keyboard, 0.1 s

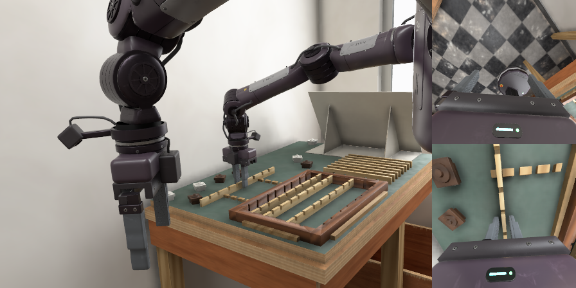R 54 417 1231, 0 100 0, 74 0 -67, 22. L -102 225 471, 0 100 0, 8 0 100, 110. Base. Camera 462, -2 22 98, 100 8 0

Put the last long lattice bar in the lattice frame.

R> x22
